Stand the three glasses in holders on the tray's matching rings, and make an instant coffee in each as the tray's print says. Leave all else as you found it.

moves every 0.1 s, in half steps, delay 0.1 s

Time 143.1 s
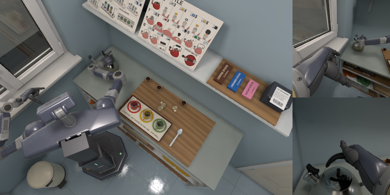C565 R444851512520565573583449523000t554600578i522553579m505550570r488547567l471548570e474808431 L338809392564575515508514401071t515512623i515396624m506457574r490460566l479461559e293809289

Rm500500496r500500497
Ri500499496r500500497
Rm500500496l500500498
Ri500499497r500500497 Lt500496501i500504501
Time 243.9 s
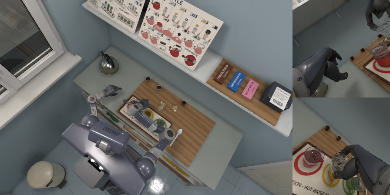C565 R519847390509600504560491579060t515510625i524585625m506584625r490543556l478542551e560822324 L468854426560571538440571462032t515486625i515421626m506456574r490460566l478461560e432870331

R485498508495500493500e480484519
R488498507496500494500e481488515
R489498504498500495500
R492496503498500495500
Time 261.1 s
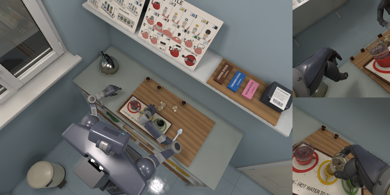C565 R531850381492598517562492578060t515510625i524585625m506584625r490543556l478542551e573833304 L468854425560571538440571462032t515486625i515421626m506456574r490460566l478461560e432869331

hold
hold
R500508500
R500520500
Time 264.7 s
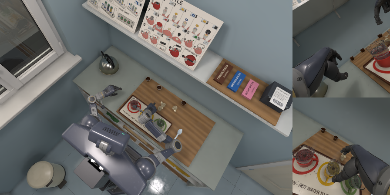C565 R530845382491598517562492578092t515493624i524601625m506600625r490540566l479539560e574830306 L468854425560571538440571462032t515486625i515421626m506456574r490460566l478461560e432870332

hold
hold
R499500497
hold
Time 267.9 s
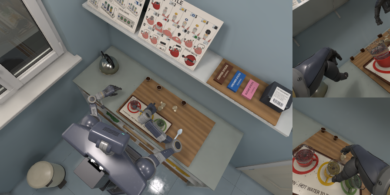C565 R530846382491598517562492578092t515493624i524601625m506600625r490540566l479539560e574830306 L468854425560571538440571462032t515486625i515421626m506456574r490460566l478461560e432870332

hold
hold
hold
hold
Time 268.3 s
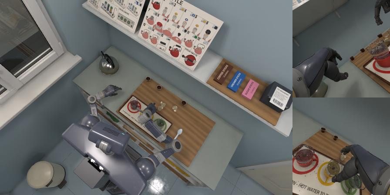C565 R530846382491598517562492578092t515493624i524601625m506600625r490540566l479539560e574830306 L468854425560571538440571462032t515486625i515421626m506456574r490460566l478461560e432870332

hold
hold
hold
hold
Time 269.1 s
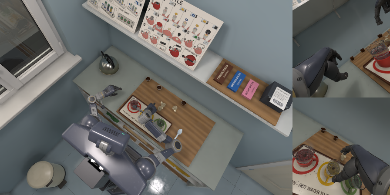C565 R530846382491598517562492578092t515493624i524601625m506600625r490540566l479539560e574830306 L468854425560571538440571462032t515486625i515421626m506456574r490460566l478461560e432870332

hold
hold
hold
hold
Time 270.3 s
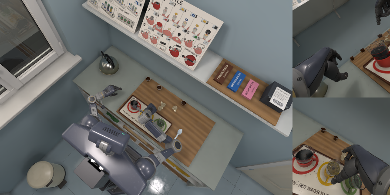C565 R530846382491598517562492578072t515488623i516605624m506546587r490540566l479539560e574830306 L468854425560571538440571462032t515486625i515421626m506456574r490460566l478461560e432870332

hold
hold
R518498482500488491500t500504501i499496501
R538498467502474483500t500512501i499488501
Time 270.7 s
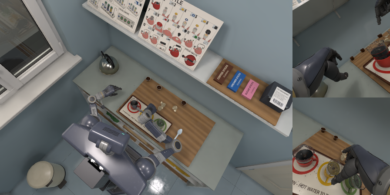C565 R530846382491598517562492578071t515488623i516604624m506543575r490540566l479539560e574830306 L468854425560571538440571462032t515486625i515421626m506456574r490460566l478461560e432870332

R551498454502462477500t500512501i499488501
R560500445501456471500t500512499i500491499e550492397
R564500442501454471500t500510493i500492490e548484383
R566500443501452471500t500512486i500490485
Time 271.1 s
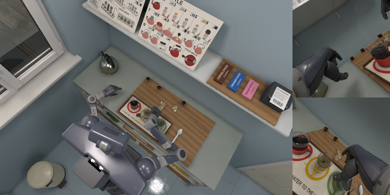C565 R542846372504598517537482591051t515501624i515591626m506543575r490540566l479539560e583830289 L468853425560571538440571462032t515486625i515421626m506456574r490460566l478461560e432870332

R566500443500452469500t501511484i501490484
R566498443500454469500t501511488i502490490
R564500442501452470500t502513494i502490496e502462368
R566500441501452470500t501510498i501490499e493448372
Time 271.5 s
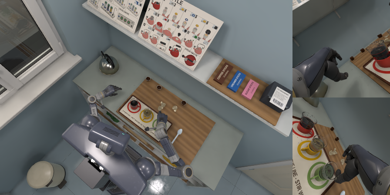C565 R557846360520596522497478598030t516515609i516577609m506543575r490540566l479539560e588826261 L468853425560571538440571462032t515486625i515421626m506456574r490460566l478461560e432870332

R566500441501452470500t500504500i500495500
R566504443501452470500i500497500
R564512446501454471500t500499500e474446416
R560522449500458473500t500501500e472470435
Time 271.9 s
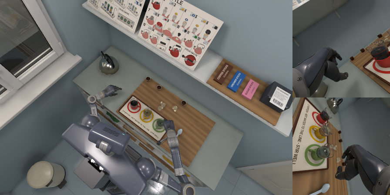C565 R572846348532589532458483589017t517524607i517569608m506543574r490540566l479539560e585814234 L468853425560571538440571462032t515486625i515421626m506456574r490460566l478461560e432870332

R554550453501462474500t500501499i500497499e463518453
R547580458501464476500i500499500e459554469
R536590466500470482500t500502499i500498499e464560483
R527586473500478487500t501502500i500501500e475542492
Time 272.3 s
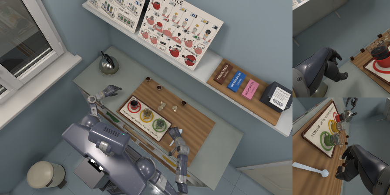C565 R585857338537582543432493573015t517525606i517567607m506543574r490540566l479539560e577816222 L468853425560571538440571462032t515486625i515421626m506456574r490460566l478461560e432869332

R519570480499484488500e484526497
R513550486500488491500e488522501
R507528490501492494500
hold
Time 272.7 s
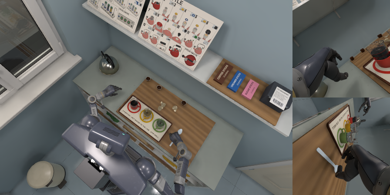C565 R590873333538579548422499563014t518526606i517567607m506543574r490540566l479539560e572824221 L468853425559571538440571462032t515486625i515421626m506456574r490460566l478461560e432869332

R498500499
hold
hold
hold
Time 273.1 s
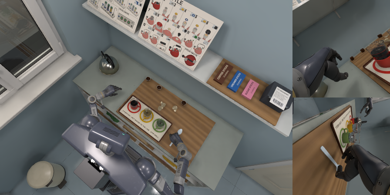C565 R590874333538579549421500562014t518526606i517567607m506543574r490540566l479539560e571825221 L468853425560571538440571462032t515486625i515421626m506456574r490460566l478461560e432869332

hold
R497496501
hold
hold
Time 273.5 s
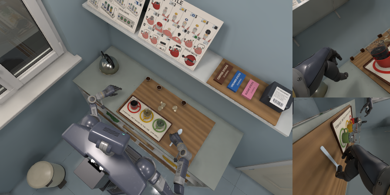C565 R590874333538579549421500562014t518526606i517567607m506543574r490540566l479539560e572825221 L468853425560571538440571462032t515486625i515421626m506456574r490460566l478461560e432869332

hold
hold
R498508499
R496520498500498500500
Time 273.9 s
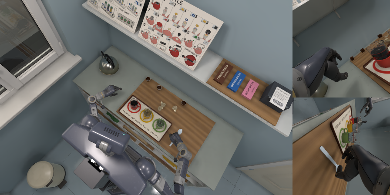C565 R590874333538579549421500562014t518526606i517567607m506543574r490540566l479539560e572825221 L468853425560571538440571462032t515486625i515421626m506456574r490460566l478461560e432869332

R497528496
R499530497
R498528499498498499500
R498524499
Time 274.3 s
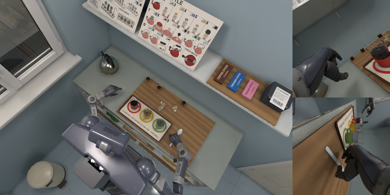C565 R590879333537579549421500561014t518526606i517567607m506543574r490540566l479539560e570829222 L468853425560571538440571462032t515486625i515421626m506456574r490460566l478461560e432869332

R496518498
R498512499e500502500
R498506499e502500501
Re502500501
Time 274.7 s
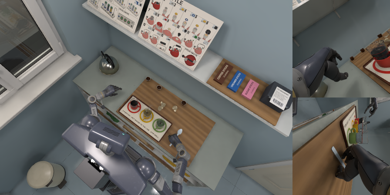C565 R590884333537579549420500560014t518526606i517567607m506543574r490540566l479539560e570830223 L468854425560571538440571462032t515486625i515421626m506456574r490460566l478461560e432869332

hold
Rt500500501i500500501
hold
hold
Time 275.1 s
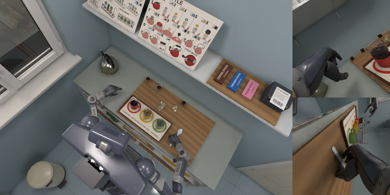C565 R590884333537579549420500560014t517526606i517567607m506543574r490540566l479539560e570830223 L468853425560571538440571462032t515486625i515421626m506456574r490460566l478461560e432870332

hold
Rt500505500i500495500
hold
Ri501495500
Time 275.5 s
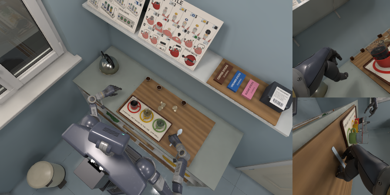C565 R590884333537579549420500560013t517527607i517567608m506543574r490540566l479539560e570830223 L468853425560571538440571462032t515486625i515421626m506456574r490460566l478461560e432870332

R502502496i501495500
Rt500501500i500495500
Rt500501500
Rt500502500i501494500
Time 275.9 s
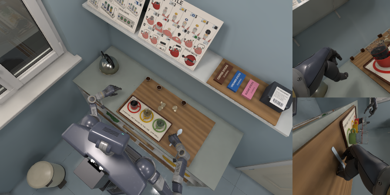C565 R589884333537579549420500560007t517532606i518564608m506543574r490540566l479539560e570830223 L468854425560571538440571462032t515486625i515421626m506456574r490460566l478461560e432870332

Rt500503500
Rt500503500i501494499
Rt500503500i501494499
R503502495i501494499
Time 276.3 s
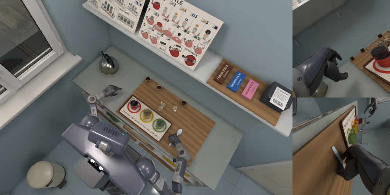C565 R589884333537579549420500560003t517534607i518561609m506543574r490540566l479539560e570830223 L468854425560571538440571462032t515486625i515421626m506456574r490460566l478461560e432870332

Rt500502500
R502502496t500499499i500498499
Rt501501497i501496497m500500498r500500498l500500498
Rt501504496i501494496m500500497r500500497
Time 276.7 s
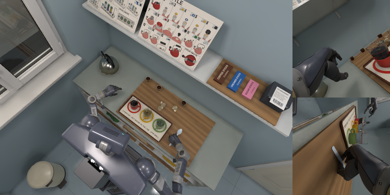C565 R589884333537579549420500560001t517535607i518559609m506543574r490540566l479539560e570830223 L468854425560571538440571462032t515486625i515421626m506456574r490460566l478461560e432870332

R501502498m500500497l501500497
Rt501505498i501495498m500500497r500500497
Rm500500497r500500497l501501497
Rm500500497
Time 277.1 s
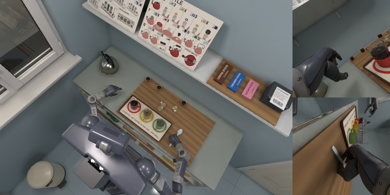C565 R590884333537579549420500560000t518536605i519557607m506543571r490540563l479539557e570830223 L468853425560571538440571462032t515486625i515421626m506456574r490460566l478461560e432870332

Ri501495498m500500497r500500497l500500498
Rt500505499m500500497l500500498
Rm500500497r500501497l500500498
R501492498t501508497i502491496m500500497l500501498
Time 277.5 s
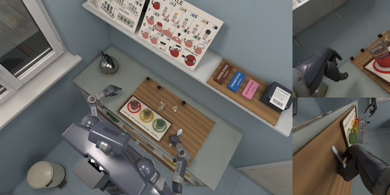C565 R590884333537579549420500560000t518536605i519557607m506543567r490540559l479540554e570830223 L468853425560571538440571462032t515486625i515421626m506456574r490460566l478461560e432870332

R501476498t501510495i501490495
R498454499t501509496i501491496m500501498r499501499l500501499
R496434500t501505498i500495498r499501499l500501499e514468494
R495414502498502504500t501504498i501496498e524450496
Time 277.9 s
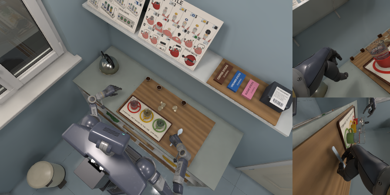C565 R590879333537579549420501560000t517536605i519556607m506544564r490541557l479541552e571828222 L468853425559571538440571462032t515486625i515421626m506456574r490460566l478461560e432870332

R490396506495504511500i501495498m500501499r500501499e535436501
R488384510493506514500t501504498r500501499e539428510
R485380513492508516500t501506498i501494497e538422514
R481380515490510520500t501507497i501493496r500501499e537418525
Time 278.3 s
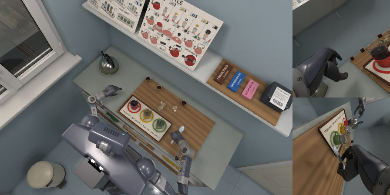C565 R588857334533583545422497563000t518536606i519557608m506545563r490542556l478542551e578814222 L468854425560571538440571462032t515486625i515421626m506456574r490460566l478461560e432870332

R478382518488512525500t501508496i502492495e534420530
R473406523483514534500t501509496i502491495e534430545
R467442531477518542500t501510495i502490494
R466474534475522546500t501511495
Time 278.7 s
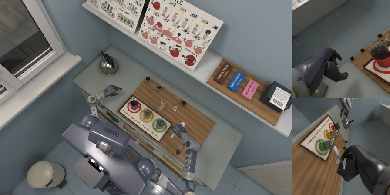C565 R583833338519592533429490570000t518536605i519556608m506545563r490543556l478542551e585797229 L468853425560571538440571462032t515486625i515421626m506456574r490460566l478461560e432869332

R463492535476522549500i501489494e524480556
R464498534476522549500t501507497i501492496e520486554
R464498534475522548500t501504499i501495498e518492551
R465500532475522546500
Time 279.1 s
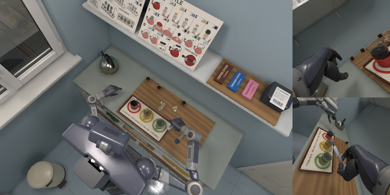C565 R574830345488598514448482583000t517536606i518556608m506545563r490543556l478542551e591791241 L468854425560571538440571462032t515486625i515421626m506456574r490460566l478461560e432870332

R463502531475522546500
R462502533475522548500
R463504531475522548500e508514537
R466504528478522545500e506524529
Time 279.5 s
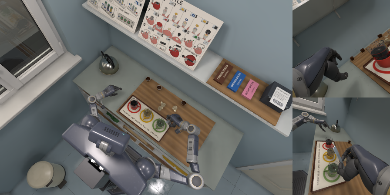C565 R565830352454589500469484594000t518536606i519557608m506545563r490543556l478542551e594792252 L468853425559571538440571462032t515486625i515421626m506456574r490460566l478461560e432870332

R468504525481518540500e504540529
R474502521483514530500e502534523
R480500515488512521500e500526513
R488500507494508513500e499520506
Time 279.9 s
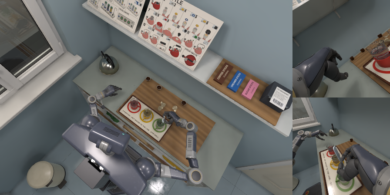C565 R557830358429570495487493599000t518536606i519557608m506545563r490543556l478542551e595799257 L468853425559571538440571462032t515486625i515421626m506456574r490460566l478461560e432870332

hold
hold
R499500497500500500500
hold
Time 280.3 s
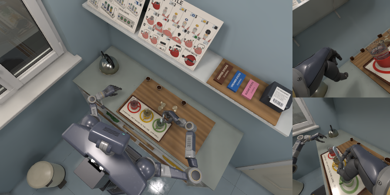C565 R556830359425566496490495599000t518536606i519557608m506545563r490543556l478542551e595801258 L468853425560571538440571462032t515486625i515421626m506456574r490460566l478461560e432869332

hold
hold
hold
hold
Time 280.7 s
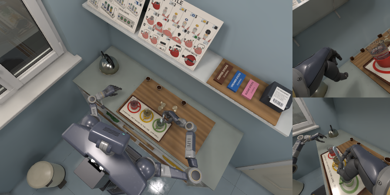C565 R556830359425566496490495599000t518536606i519557608m506545563r490543556l478542551e595801258 L468854425560571538440571462032t515486625i515421626m506456574r490460566l478461560e432869332

hold
hold
hold
hold
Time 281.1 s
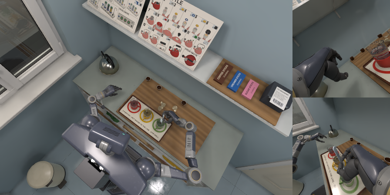C565 R556830359425566496490495599000t518536606i519557608m506545563r490543556l478542551e595801258 L468853425560571538440571462032t515486625i515421626m506456574r490460566l478461560e432869332

hold
hold
hold
hold
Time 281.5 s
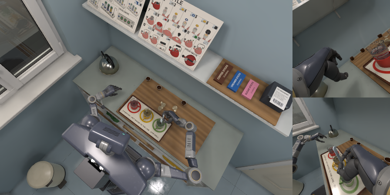C565 R556830359425566496490495599000t518536606i519557608m506545563r490543556l478542551e595801258 L468853425560571538440571462032t515486625i515421626m506456574r490460566l478461560e432869332

hold
hold
hold
hold
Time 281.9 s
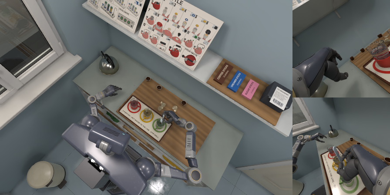C565 R556830359425566496490495599000t518536606i519557608m506545563r490543556l478542551e595801258 L468853425560571538440571462032t515486625i515421626m506456574r490460566l478461560e432869332

hold
hold
hold
hold
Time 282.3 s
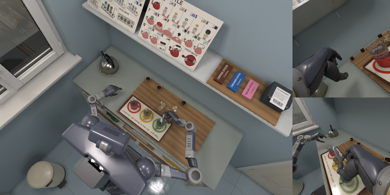C565 R556830359425566496490495599000t518536606i519557608m506545563r490543556l478542551e595801258 L468853425560571538440571462032t515486625i515421626m506456574r490460566l478461560e432869332

hold
hold
R499502497
R499516497498500499500
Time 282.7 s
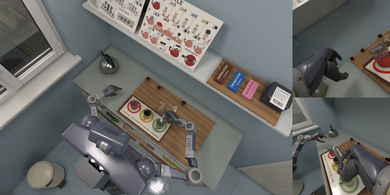C565 R556830359425566496490495599000t518536606i519557608m506545563r490543556l478542551e595801258 L468853425560571538440571462032t515486625i515421626m506456574r490460566l478461560e432869332

R498534499
R497550501498500499500
R498558499496500498500e497526510
R499556497e497522510
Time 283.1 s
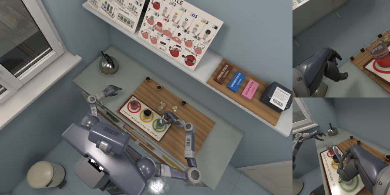C565 R556837359425566495490497599000t518536606i519557608m506545563r490543556l478542551e594805258 L468853425560571538440571462032t515486625i515421626m506456574r490460566l478461560e432869332

R498550499500500500500e496522503
R498538499
R499528497
R502514496
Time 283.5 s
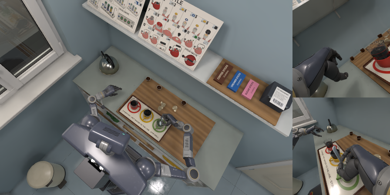C565 R556848359425566494490498599000t518536606i519557608m506545563r490543556l478542551e594810259 L468854425560571538440571462032t515486625i515421626m506456574r490460566l478461560e432870332

R505504498
R505498503
R500498509
R487498509
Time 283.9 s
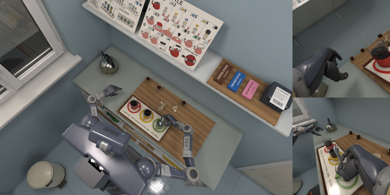C565 R557850359425566494490498599000t518536606i519557608m506545563r490543556l478542551e593811259 L468853425560571538440571462032t515486625i515421626m506456574r490460566l478461560e432870332

R478498505
R481498493
R491498482
R505498480
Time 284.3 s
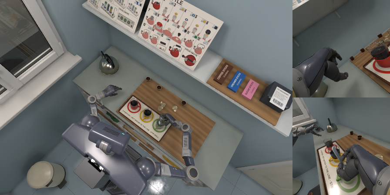C565 R554850360425566494490498599000t518536606i519557608m506545563r490543556l478542551e593812260 L468854425560571538440571462032t515486625i515421626m506456574r490460566l478461560e432870332

R519500485
R522500495
R519498507e503494512
R505498513
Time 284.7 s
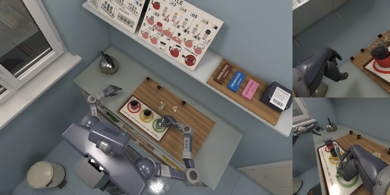C565 R557850357425566494490498600000t518535606i519557608m506545563r490543556l478542551e593812258 L468853425560571538440571462032t515486625i515421626m506456574r490460566l478461560e432870332

R490500515
R479500512
R474498503
R480498490
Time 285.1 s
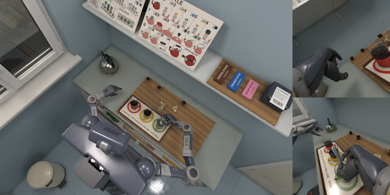C565 R556850361425566494490498599000t518535606i519557608m506545563r490543556l478542551e593812261 L468854425560571538440571462032t515486625i515421626m506456574r490460566l478461560e432870332

R491498482
R507498481
R519500485
R522500495e501496503
